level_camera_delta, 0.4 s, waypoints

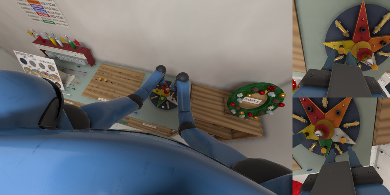R 230 747 402, 0 100 0, 96 0 -27, 42. L 106 787 502, 0 100 0, 97 0 -26, 37. Base. Camera 881, 0 89 45, 100 0 0

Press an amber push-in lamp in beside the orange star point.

R469500507 L467462481499501500505 B500500500
